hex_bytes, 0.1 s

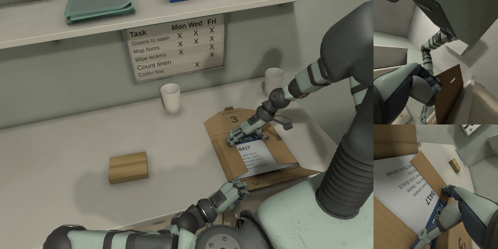R 180 726 679, -2 100 0, -97 -2 -22, 81, tips 16 -32 88, 17 110 90, 3 110 91, -11 111 88. L 129 660 422, 75 49 44, -43 87 -24, 0, tips 18 -37 68, 15 -38 103, 5 -36 62, -8 -33 55. Base. Camera 737, -4 67 74, 100 7 0

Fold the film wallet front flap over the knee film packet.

8008008008008008000007EE80380780080080080080080080080080073375B7E97CD7E37FAFFF800800800800800800800800800800800800800800800
